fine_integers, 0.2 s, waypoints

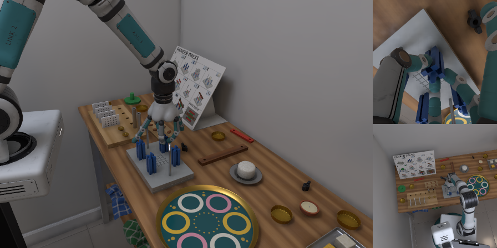R 490 158 904, 1 2 -100, 27 -96 -2, 21, tips 0 -20 146, 89 -29 145, 11 15 146, -10 14 146, -98 -32 141. Base. Camera 340 -638 1416, 24 84 -49, 96 -26 3
48954,15758,90378,-30894,-4302,-148,2120,0,-1997,14603,8935,-2879,14466,1059,1459,14587,-1048,1438,14591,-9827,-3175,14117,0,0,0

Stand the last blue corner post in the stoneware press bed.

48958,15741,90381,-30893,-4303,-141,725,0,-1899,14504,8946,-2874,14458,1109,1311,14539,-1098,1290,14541,-9916,-3171,14075,-1,-6,1
